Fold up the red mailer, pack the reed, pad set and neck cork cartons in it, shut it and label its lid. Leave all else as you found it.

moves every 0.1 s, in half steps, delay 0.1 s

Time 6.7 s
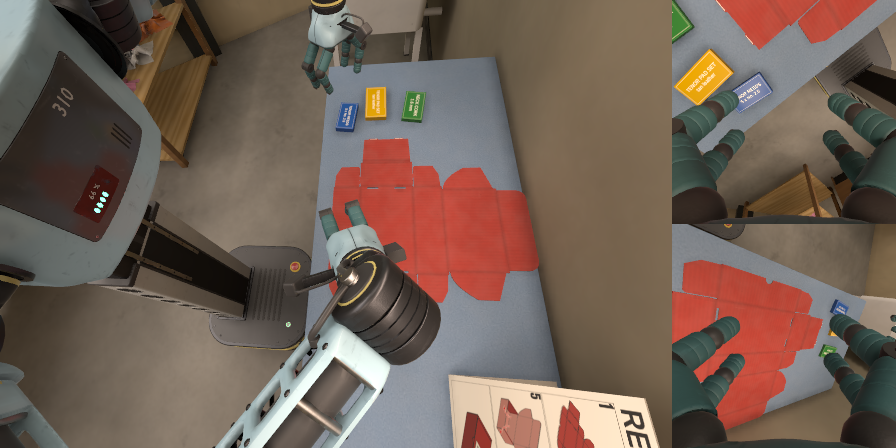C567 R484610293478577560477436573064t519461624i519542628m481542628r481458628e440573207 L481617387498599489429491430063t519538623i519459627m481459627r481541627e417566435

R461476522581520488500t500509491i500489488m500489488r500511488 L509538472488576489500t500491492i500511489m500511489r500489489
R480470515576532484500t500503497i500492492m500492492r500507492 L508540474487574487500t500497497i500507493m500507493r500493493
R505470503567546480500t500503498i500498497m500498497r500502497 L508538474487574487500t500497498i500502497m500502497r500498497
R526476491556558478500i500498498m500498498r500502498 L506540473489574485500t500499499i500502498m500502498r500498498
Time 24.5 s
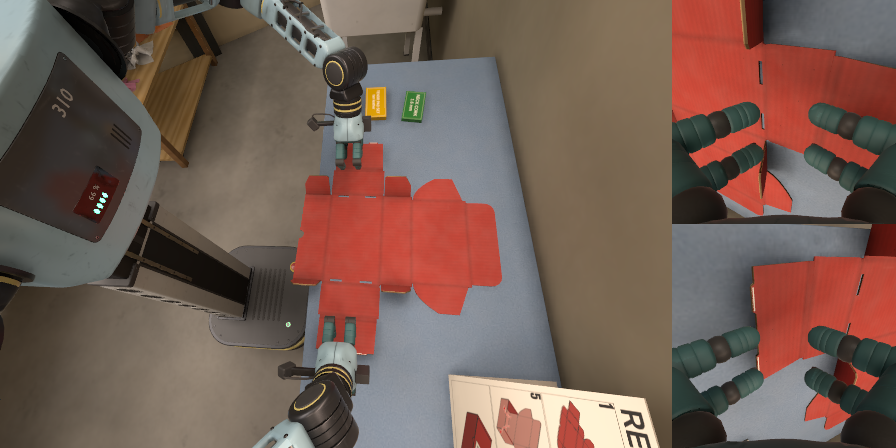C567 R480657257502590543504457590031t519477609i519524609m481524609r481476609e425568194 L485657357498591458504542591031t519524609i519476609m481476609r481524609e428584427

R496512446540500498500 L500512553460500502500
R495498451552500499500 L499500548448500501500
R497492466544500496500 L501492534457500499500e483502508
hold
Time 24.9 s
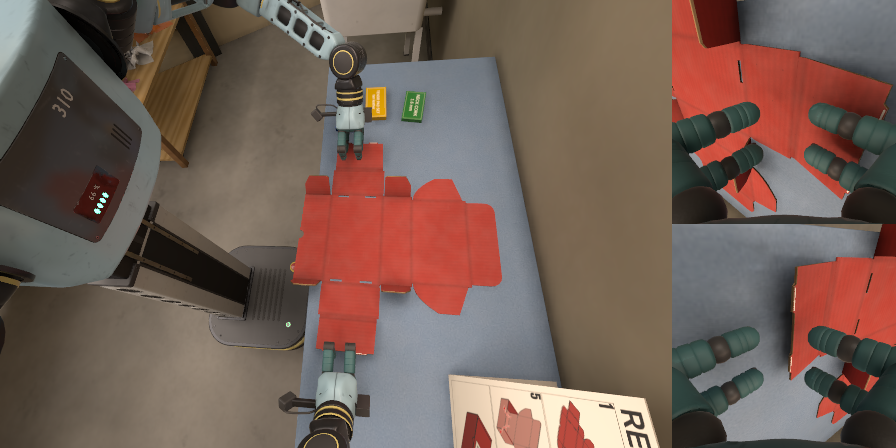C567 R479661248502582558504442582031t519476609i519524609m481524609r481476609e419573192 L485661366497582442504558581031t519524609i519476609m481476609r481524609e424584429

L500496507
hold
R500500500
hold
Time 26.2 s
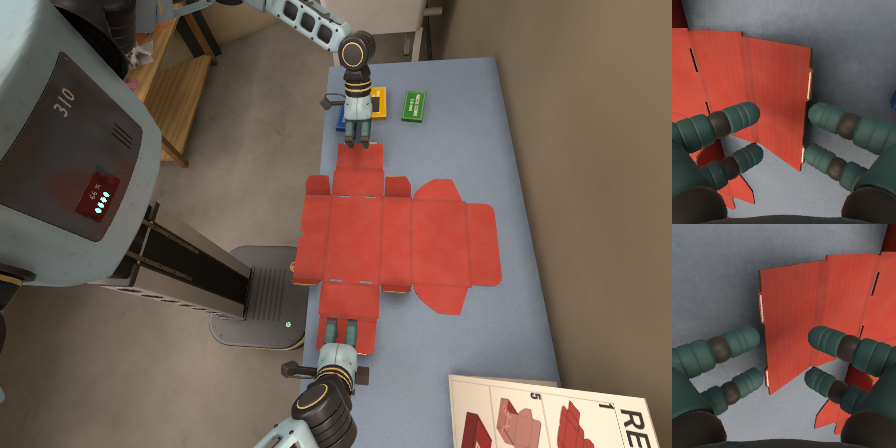C567 R480663257503590543507457590031t519476609i519524609m481524609r481476609e428570196 L490663376497590456508544589031t519524609i519476609m481476609r481524609e427583428

R498508511 L497508486
R499504509 L496504485
R498502496500498500500 L491502477501498498500
R496500481 L484500467
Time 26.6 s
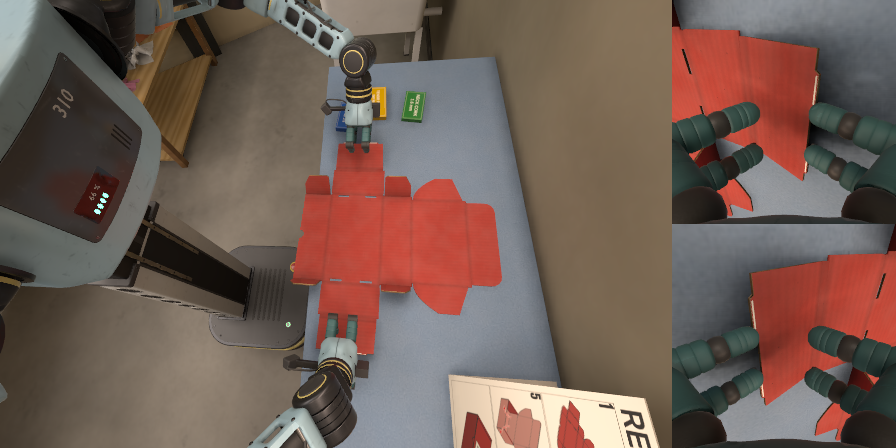C567 R480665259504591542508458590031t519476609i519524609m481524609r481476609e429571197 L490666375496591458508542590032t519524609i519476609m481476609r481524609e428584427

R494500467500496500500 L479500459500496500500
R494500459 L477500453
R495502458500496500500r500501501 L477500453497496501500
R495502461500496500500 L478502454498496499500t500499501
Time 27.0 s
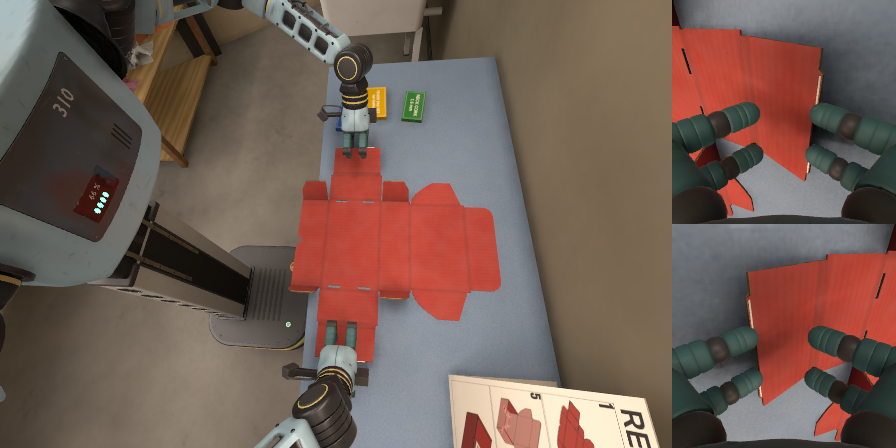C567 R480665256503591542506458591032t519475609i519524609m481524609r481475609e427571195 L488666371497591458507542591032t519525609i519476609m481476609r481525609e428585427

R496500473 L484502467
hold
R497500498 L493500488r500498500
Rr500502500 Lt500498500
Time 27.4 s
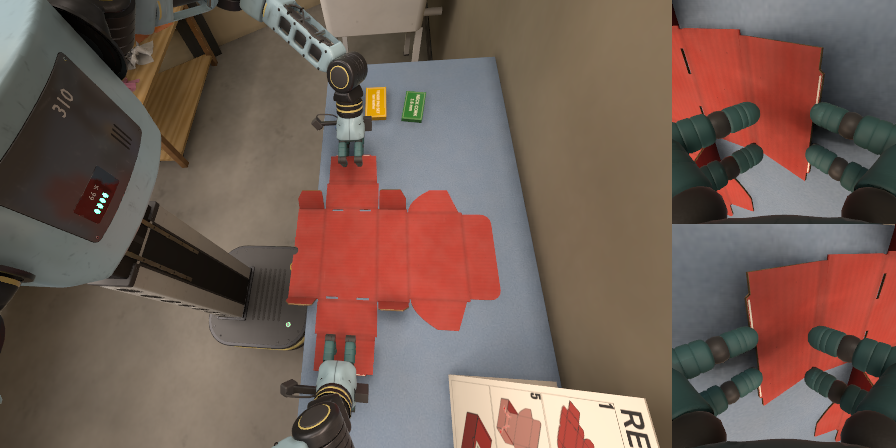C567 R479665250502591542504458591032t519475609i519524609m481524609r481475610e425571194 L485666365499591458505542591033t519525610i519476609m481476609r481525609e427585427

L497500493499500502500
Rt500502500
Rr500502499
Lt500497499
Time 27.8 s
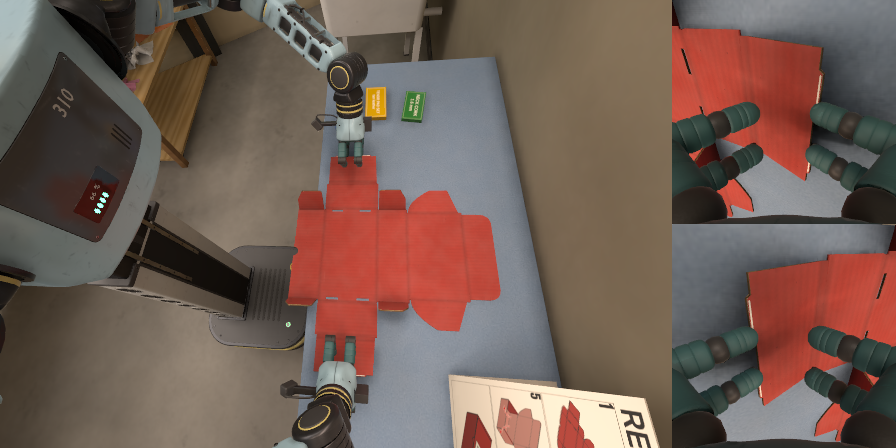C567 R479665249502591541504459591032t519475609i519524609m481524609r481476610e424571194 L485666365498591458505542591032t519525610i519476609m481476609r481525609e428585427

R497500501 L497498498
R497498498 L497498505r500497500
R496498495 L499498509
R496500495 L498502506
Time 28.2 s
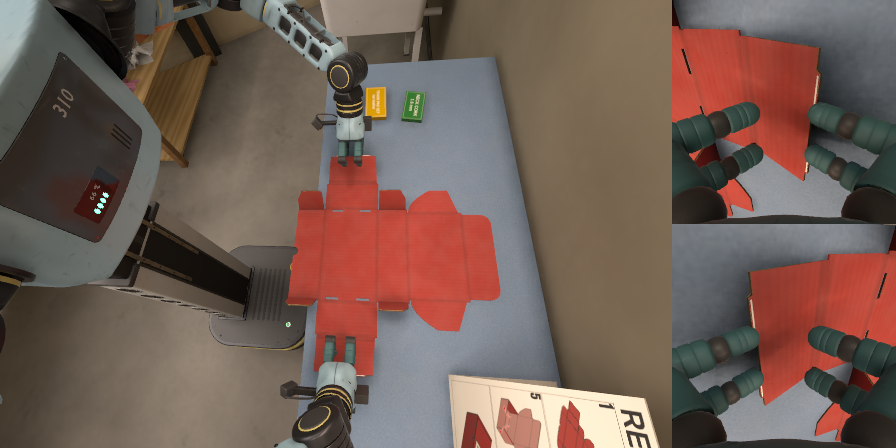C567 R479665249502591542504458591031t519476609i519524609m481524609r481476609e424571194 L485666365498591458505542591031t519523609i519476609m481476609r481524609e427585427

R497504501 L499504502
R498504506r500499500 L499504494
R498504511 L498502492t500501500r500500501
R498500511t500499500 L498500492r500501500
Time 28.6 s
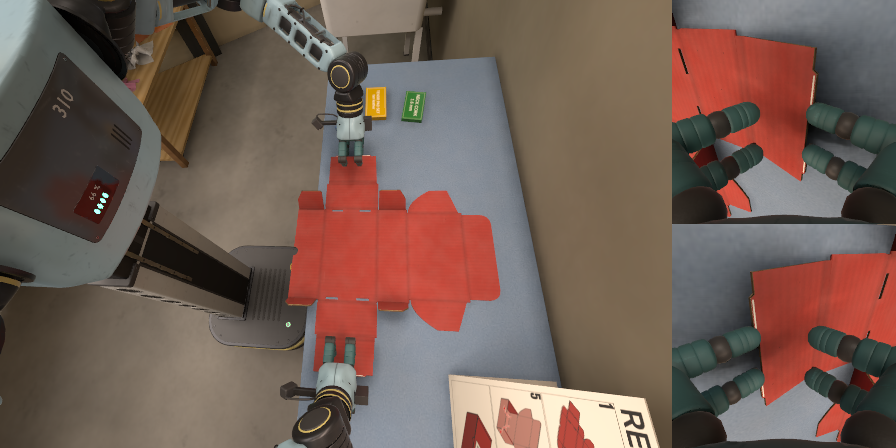C567 R479666249502591542504458591030t519477609i519524609m481524609r481476609e424571194 L485666365498591458504542591030t519522609i519476609m481476609r481522609e427585427

R498492511 L498492489
R499480516 L497480483
R499468523t500501500e506484502 L496468478
R499462530e508482503 L496460471r500499500
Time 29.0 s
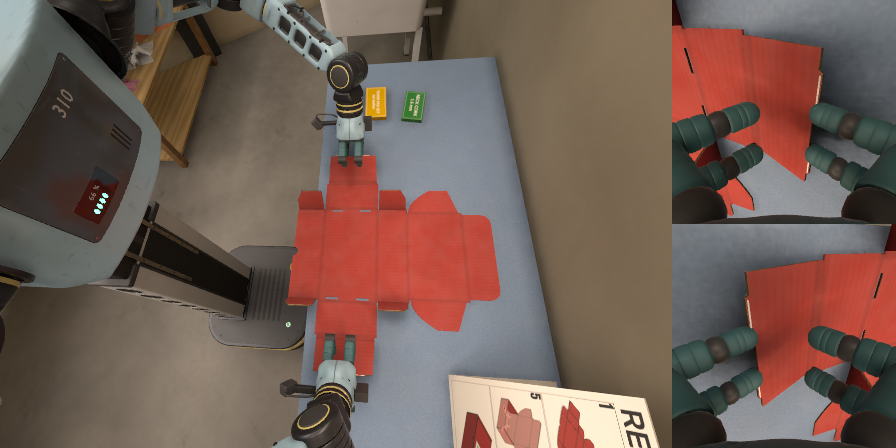C567 R479664250502591541505458591032t519475609i519524609m481524609r481475609e424571194 L485664364498591458504542591032t519524609i519476609m481476609r481525609e427585427

R500462539e511482505 L496460463
R500464546t500502500r500501501e516484509 L496462456
R499468550 L496466449t500499501
R499474555 L496474446
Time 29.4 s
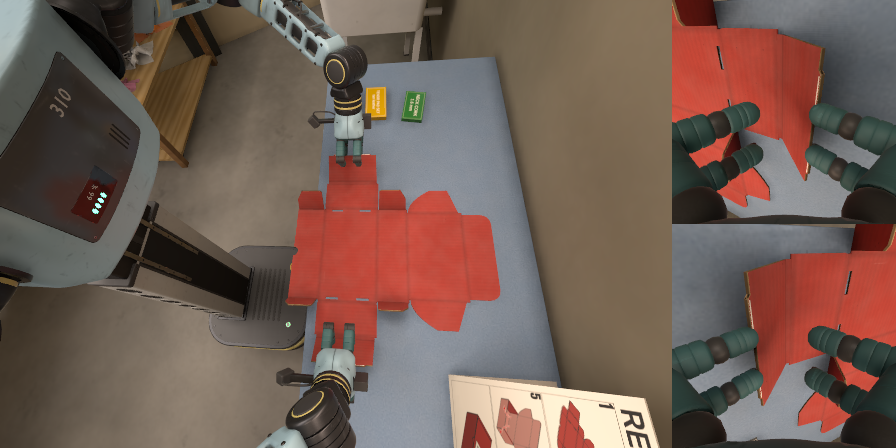C567 R480657255503591541504459591032t519476608i519524609m481524609r481476608e425568194 L485657359498591459504542591032t519524608i519476609m481476609r481524609e428583427

R499484548 L495482451r500499501
R499494533t500500501
Rr500498503
R498500506t500499501 Lt500502502r500501502
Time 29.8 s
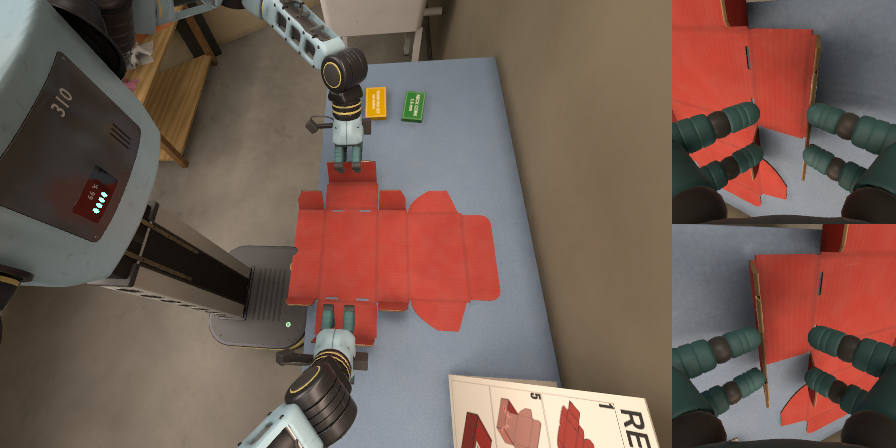C567 R480654262502591541504459591030t519477609i519524609m481524609r481477609e428566196 L485654353498591459505542591030t518522608i519476609m481476609r481523608e431584425

hold
hold
Lr500501501
R498500499503500499500r500500499 L497500501498500499500
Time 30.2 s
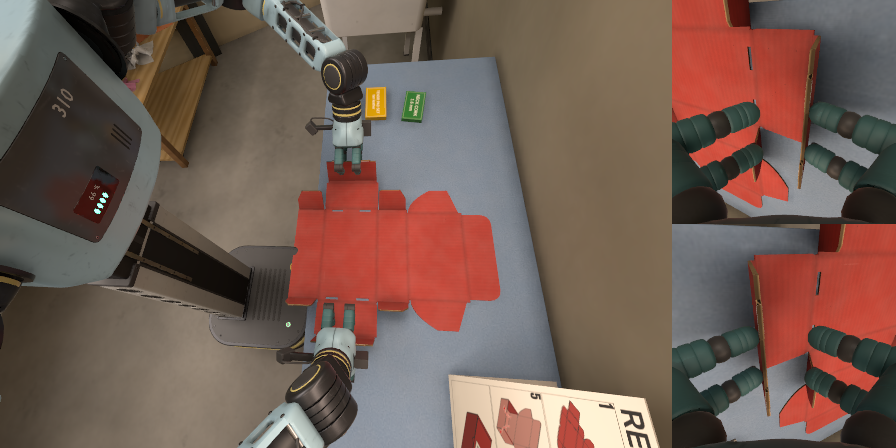C567 R480655262502591542504458591031t519476610i519524609m481524609r481475611e428566196 L484654352498591458505542591032t519524610i519476609m481476609r481524610e431584425

R498508489507500500500 L499508512493500500500t500500499
R496518478513500499500 L500518522488500499500r500500499
R495524468518500498500r500501499 L500526532483500500500
R495530465523500499500 L501528534478500500500
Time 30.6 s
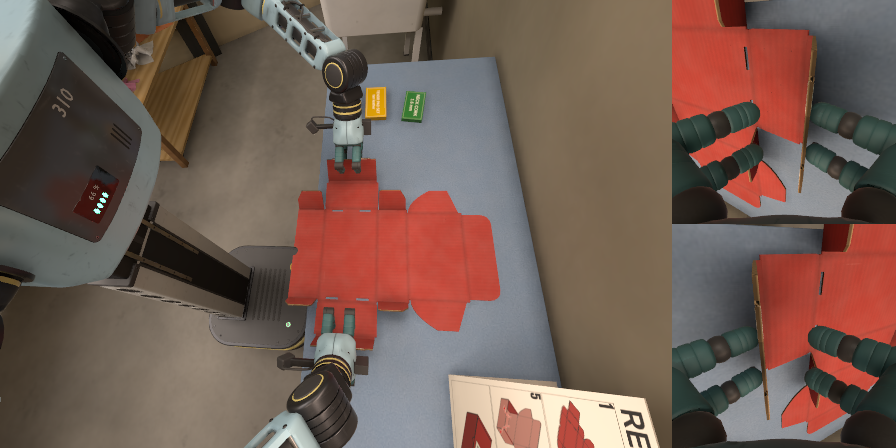C567 R480656260502589546504454589031t519476610i519524609m481524609r481475610e427567195 L485656354498589454505546589032t518524609i519476609m481476609r481524610e430584426

R497532466524500500500 L499532533476500500500
R498534467526500498500 L499534533473500501500
R499536470528500498500 L500538532470500501500
R498536472528502498500 L501536527470500501500
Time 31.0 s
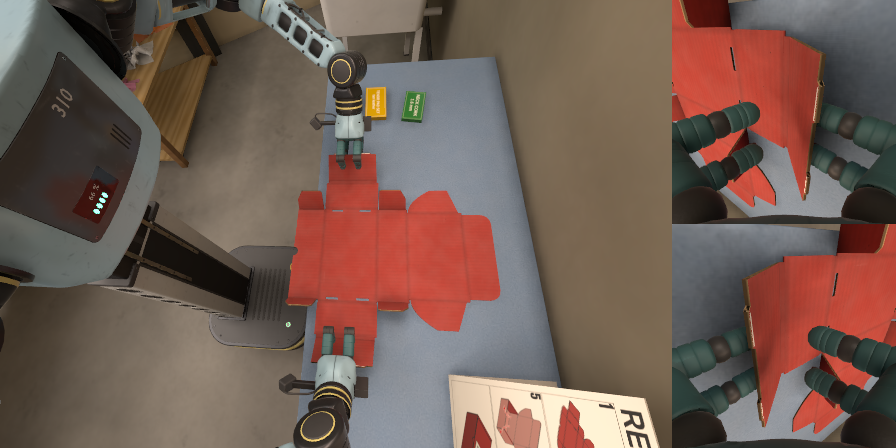C567 R479661255502582557504442582031t519476610i519524609m481524609r481476609e423573193 L485661359497582442504558582032t518524609i519476609m481476609r481524609e426586427

R496528481523502499500 L499526519478500500500e499514494
L498514511
hold
hold
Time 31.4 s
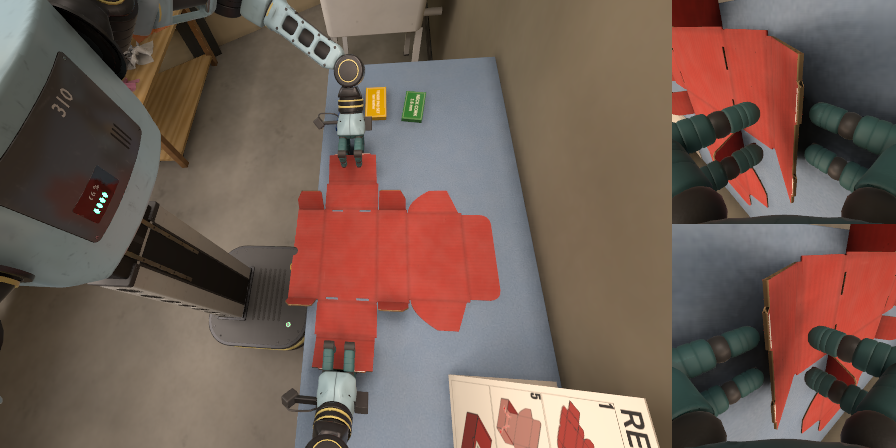C567 R479665252503574567504433574031t519476610i519524609m481524609r481476609e420578193 L485665362497574433504567574032t518524609i519476609m481476609r481524609e425588427

hold
R500490524 L497492476
R501482549 L497482452
R501470566 L495472433
R500462568e522482507 L495462433
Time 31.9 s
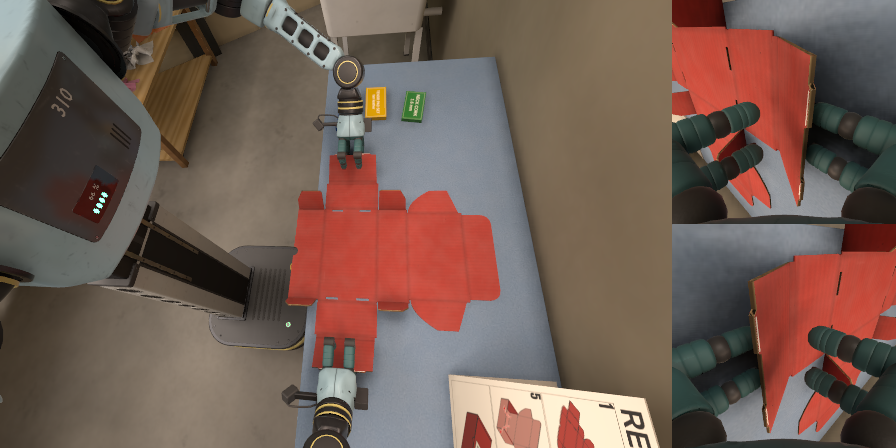C567 R479665254503574567504433574031t519476610i519524609m481524609r481476609e421578193 L485665360497574433504567574032t518524609i519476609m481476609r481524609e426588426

R500450560503500499500e517478504 L495450441497500501500
R499440555506500499500e513474502 L496438446493500500500
R500434553508500498500e507480500 L494434445490500500500
R499436558510498500500 L495436441490500500500
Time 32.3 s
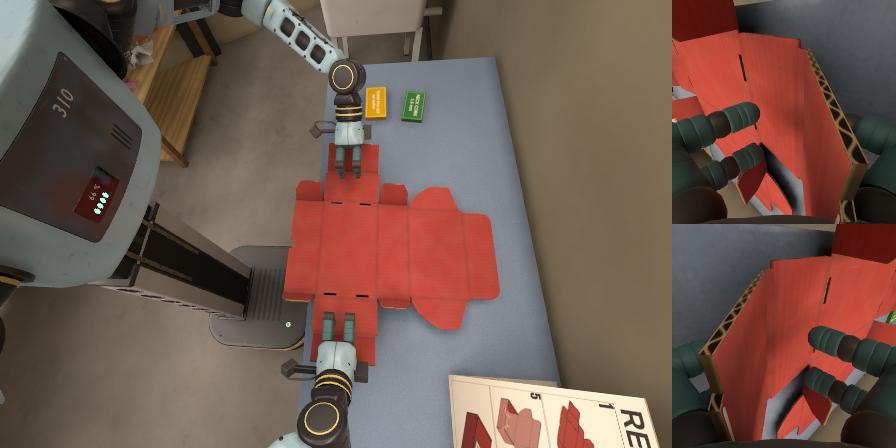C567 R480658265504574567504433574031t519476610i519524609m481524609r481476609e423575194 L484657349497574433504567574032t518524609i519476609m481476609r481525609e427587426

R501444566 L495446433r500498499
R500454575503498499500t500501499 L493454425
R502468582497500501500r500503498 L495468419503502499500t500498499r500496498
R502478586496500499500e553482536 L493478415506502499500
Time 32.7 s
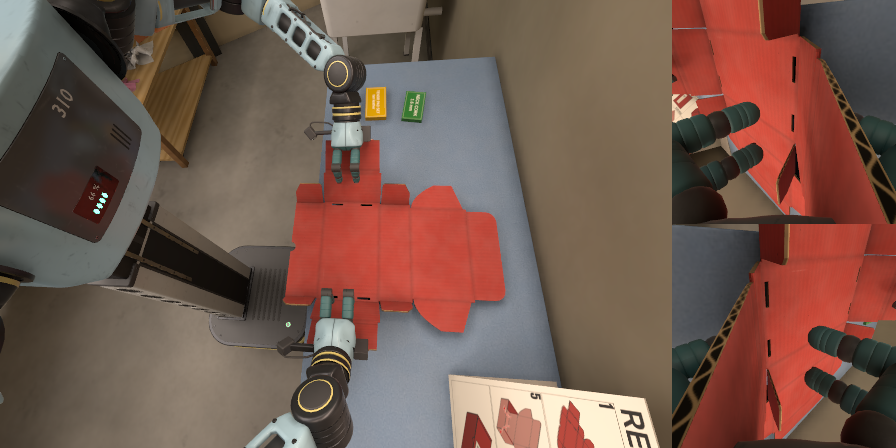C567 R480648275504571570504430571033t519475610i519524609m481524609r481474610e426572195 L484648339497571430503570571033t519525610i519476609m481476609r481526610e429586425

R501492588493500500500t500502499r500503498 L494492413508500498500r500496498
R501504588491500499500t500502499 L494504413510500500500t500498499r500496498
R500516582490500500500 L493518418510500500500e548516451
R500524570493500500500r500501500 L494524428508500498500e543516452
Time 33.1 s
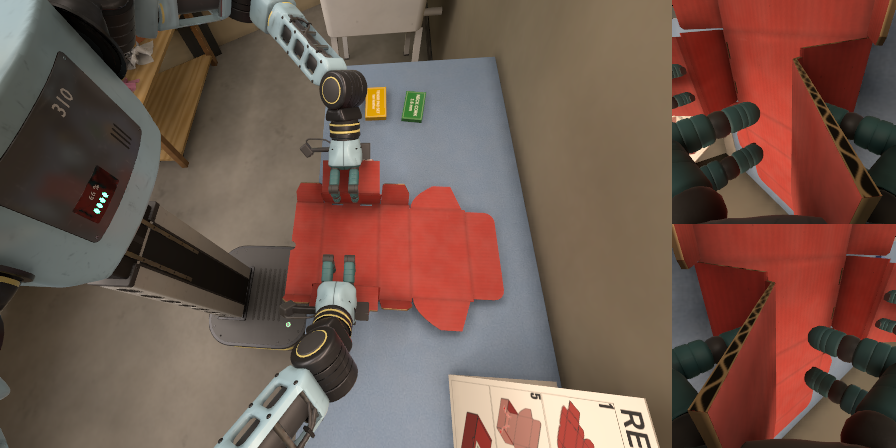C567 R481646287503574567504432574032t519475609i519524609m481524609r481475609e434569201 L483646328497574433504567574032t518525609i519476609m481476609r481524609e436588419

R501520549496500499500r500500501 L495520451r500499500
R498510521r500499501 L496508478t500499500r500501500
R495492475504500498500 L497492525496498499500r500502501
R495480433510500500500 L498482567490500500500
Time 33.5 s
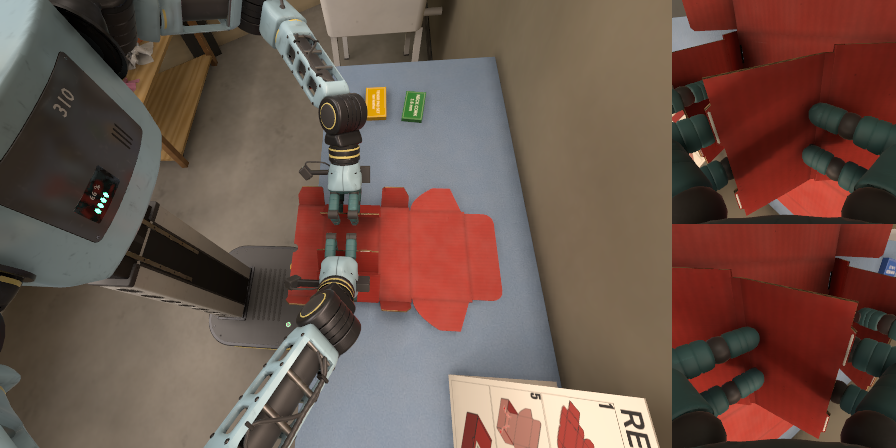C567 R482649298503577564504436577031t519476609i519524609m481524609r481476609e441569208 L483649317497577436504564577031t518524609i519476609m481476609r481523608e441590413

R493482403513500499500e428512431 L502482596487500501500
R492492391513500499500 L503492609487500501500t500500501
R492512391t500499501 L505512610490500500500
R493528393507500500500 L504528607493500500500t500501500
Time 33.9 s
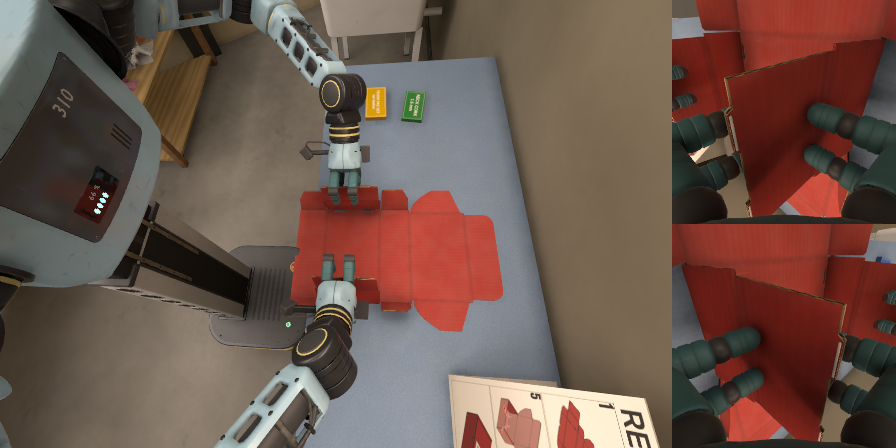C567 R481647285504573568503432573031t519477608i519524609m481524609r481476609e432571199 L483647329497573432504568573031t518523609i519476609m481476609r481524609e434588421

R493542401 L504542600
R494550406 L503548594e474496516
R495552412 L503552587e480498511
R497550420 L502550579
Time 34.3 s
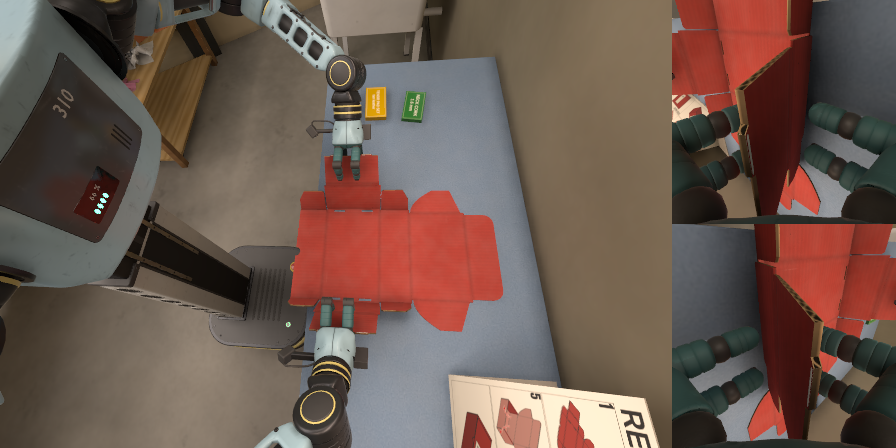C567 R480651271504571571503429571032t519476609i519524609m481524609r481476609e423575193 L484651344497571429504571571032t518524609i519476609m481476609r481524609e427587426

R495536443 L500536556
R498516472 L497516529
R497482501 L497482501
R498452521 L497452479
